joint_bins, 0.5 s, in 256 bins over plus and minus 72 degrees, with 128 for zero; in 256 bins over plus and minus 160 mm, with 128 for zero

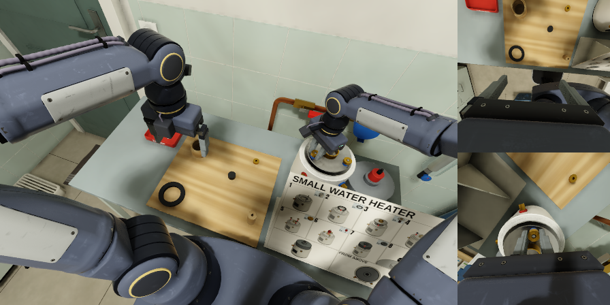R joints 10 53 39 85 -54 70 -89, 525 -101 204, 0 0 -100, 70 72 0, 23. L joints -37 -10 -22 116 -23 80 21, 301 238 383, 0 0 -100, 0 -100 0, 110. Torso joints 590. Base. Head 20 56. Camera 40 25 812, 53 19 -83, 34 -94 0

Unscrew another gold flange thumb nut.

130 129 131 128 126 130 105 83 128 128 128 128 128 128 128 255 128 128 128 128 128 128
